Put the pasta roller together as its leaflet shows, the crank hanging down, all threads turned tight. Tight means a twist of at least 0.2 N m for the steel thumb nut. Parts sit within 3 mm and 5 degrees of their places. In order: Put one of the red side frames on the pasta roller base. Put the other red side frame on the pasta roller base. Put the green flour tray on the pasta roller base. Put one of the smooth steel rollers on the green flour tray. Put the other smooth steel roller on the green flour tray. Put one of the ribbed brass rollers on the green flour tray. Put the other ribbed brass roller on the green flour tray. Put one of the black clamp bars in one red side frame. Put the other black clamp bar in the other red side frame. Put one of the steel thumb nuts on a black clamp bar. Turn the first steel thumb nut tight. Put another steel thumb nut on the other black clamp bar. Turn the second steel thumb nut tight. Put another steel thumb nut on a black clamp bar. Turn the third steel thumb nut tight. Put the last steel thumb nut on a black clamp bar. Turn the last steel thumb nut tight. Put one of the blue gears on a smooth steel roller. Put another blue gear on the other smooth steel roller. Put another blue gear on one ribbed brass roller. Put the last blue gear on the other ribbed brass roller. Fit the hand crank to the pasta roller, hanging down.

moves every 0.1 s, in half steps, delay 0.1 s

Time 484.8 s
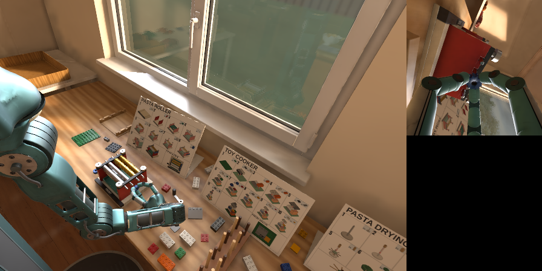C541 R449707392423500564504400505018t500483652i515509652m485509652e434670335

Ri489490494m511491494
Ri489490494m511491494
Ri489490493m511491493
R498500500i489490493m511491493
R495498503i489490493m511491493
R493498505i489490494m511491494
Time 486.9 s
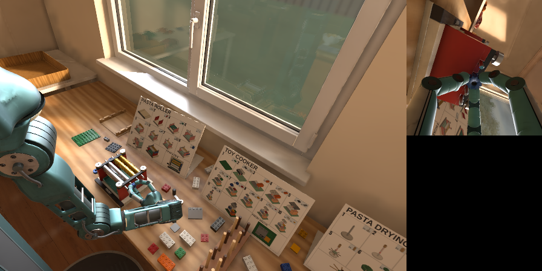C541 R445706395423500564504400505018t500483652i515509652m485509652e431671335

R499500504i490490494m511491494
R495498505i490490494m511490494
R490498506t500511495i490490494m511491494
R490500506i490490494m511491494
R492500507i490490493m511490493
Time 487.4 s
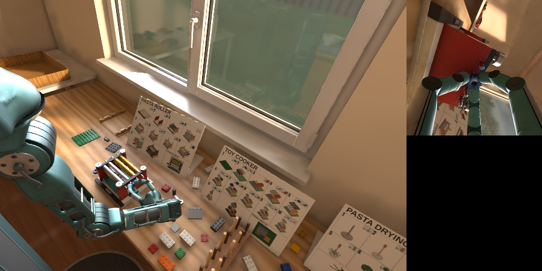C541 R444706396423500564504400505018t500483652i515509652m485509652e431671335

R492500507t500512494i490490493m511490493
R492500507i490490493m511490493
R492500507t500511495i490490494m510491494
R493500505i490490494m510491494
Ri490490494m510491494
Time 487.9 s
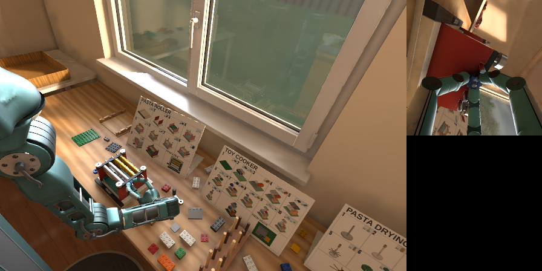C541 R442706398423500564504400505018t500483652i515509652m485509652e429671335

Ri490490494m510491494
Ri490490494m510490494
Ri490490494m510490494
Rt500506497i495495497m505495497
Rt500499500i499500500m501500500
Ri501500500m499500500
Rt500499500i501501500m498501500
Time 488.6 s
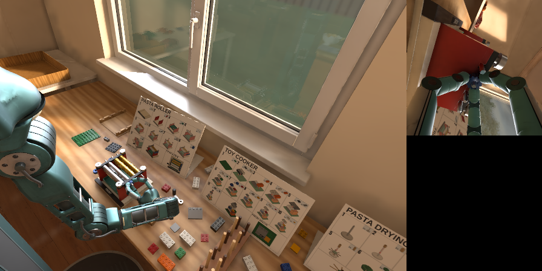C541 R442706398423500564504400505019t500482652i516509652m485509652e429671335

Rt500498500i502501500m498501500
Rt500497500i502501500m497502500
Rt500495500i504502500m495503500
R500500502t500494500i504502500m494503500
Rt500495500i504502501m494503501
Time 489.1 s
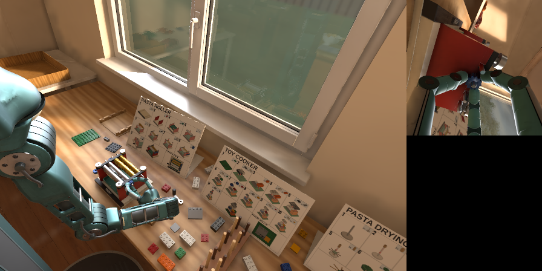C541 R442706398423500564504400505027t500478652i519511652m481511652e429671335

Rt500496500i504502501
R505500497t500499500m497502501
R515500487t500501500
R526498483501498496500t500502500i501500500m500500501
R532496487500496492500i498499500m502499500
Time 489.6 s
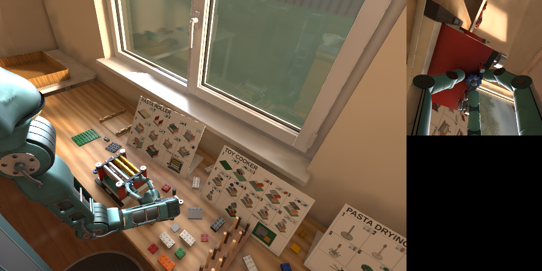C541 R444706396423500564504400505036t500474652i523513653m476514653e431671336

R541488507500492480500
R556478535502486464500
R561462565507478450500
R554446590511472443500
R532442605513470441500
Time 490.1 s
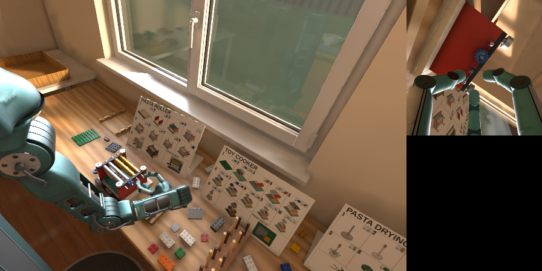C541 R456702402419519555478402501033t500475652i521512653m478513653e440668341

R504450611514466446500
R475472613510462447500
R453500612502460443500
R437522611501460441500
R427534607501460439500
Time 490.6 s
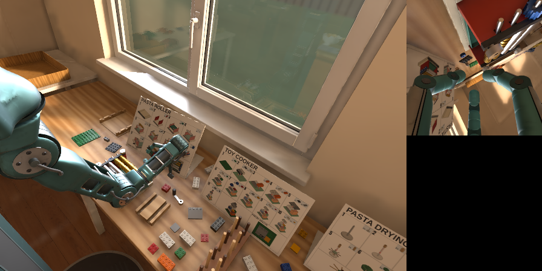C541 R455694431424558531435427478033t500475652i521512653m478513653e444661361

R421536599503458439500
R416536594505456440500
R409534586507454440500
R403530579509452441500
R403530560510452447500
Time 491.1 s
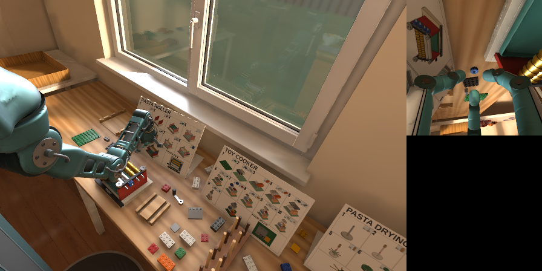C541 R434704457460591508422471444033t500475652i521512653m478513653e428655379

R408534537506454454500
R423536514500462463500
R444534496494470470500
R465526490494480480500
R485514493
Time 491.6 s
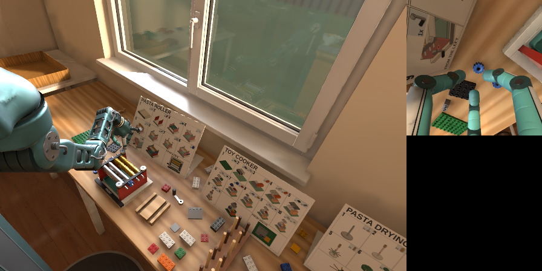C541 R412713465499600501446500416033t500475652i521512653m478513653e410652384

hold
hold
hold
R502522498
R503542497500500502500
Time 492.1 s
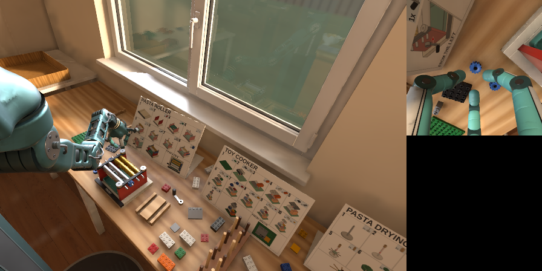C541 R411714465500600501448501415033t500475652i521512653m478513653e410652384

R503548497
R502544498
R502536498
R500524500
R500512500
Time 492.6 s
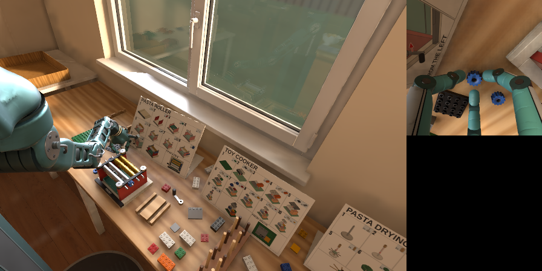C541 R411725464499600500448500415033t500475652i521512653m478513653e410651385

hold
hold
hold
Rt500504500i495497500m505497500
hold
Rt500504500m505497500
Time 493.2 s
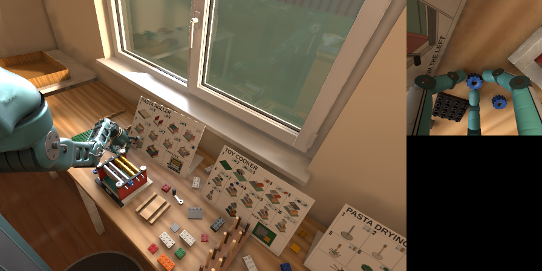C541 R411727464499600500448500415029t500477652i519511653m480511653e410651386

Rt500504501i495497500m505497500
Rt500504501i495497500m505497500
Rt500505500i499500500m501499500
Rt500504498i494497497m506497497
Rt500507495i489494493m511494493
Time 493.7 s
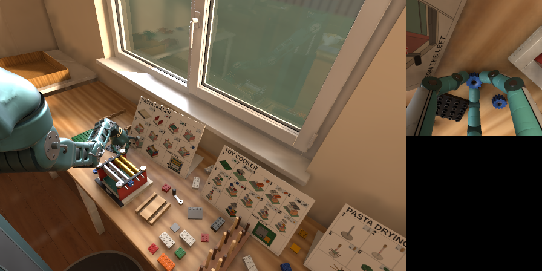C541 R411727464499600500448500415020t500481654i516509654m484509654e410651386

Rt500510494i484491491m516491491
Ri485492492m514492492
R502492500
R504478501500502502500
R523466499500512508500
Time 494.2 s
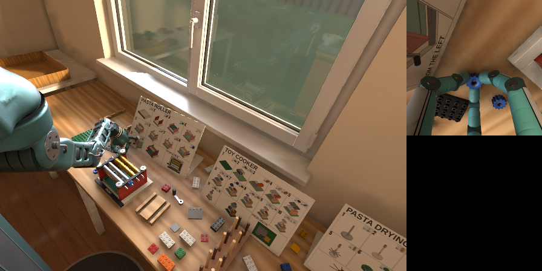C541 R411726464499600500448500415018t500482652i515509652m485509652e410651386

R555462494501526523500
R581460477500538539500
R592456455499546553500
R588448434497546561500
R575440418497540567500
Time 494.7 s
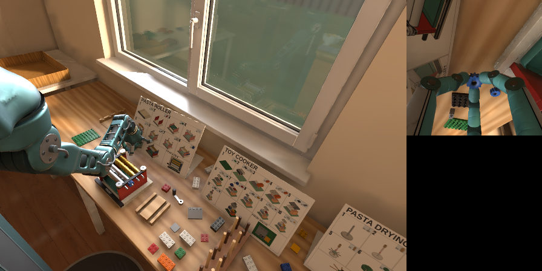C541 R428714458468594505427478435018t500482652i515509652m485509652e426658376

R563432409503534570500
R556428404507530571500
R555430399510526568500
R556436394513524562500
R552452385512524558500
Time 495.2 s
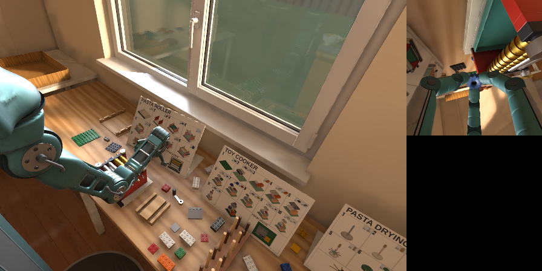C541 R443697436425562523436440453018t500482652i515509652m485509652e438664360

R546472375508526555500
R530502373503526552500
R509534375497528551500
R488558389492528545500
R471568408491526539500
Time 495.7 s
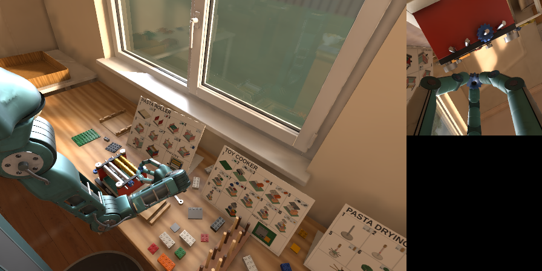C541 R452693400415515550463415463018t500482652i515509652m485509652e433670336

R462568432493522531500
R462560457497518522500
R474542478500512510500
R487518493499506504500
R498504500
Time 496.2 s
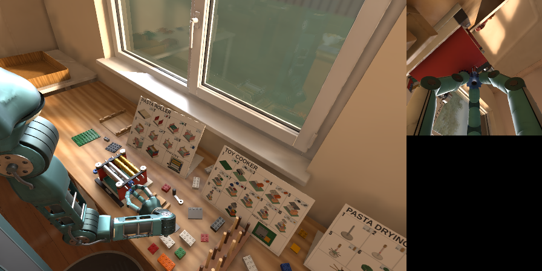C541 R444706387423499564477407471018t500482652i515509652m485509652e423672331

hold
hold
R498500502
R495500505
R494498507
R494498507
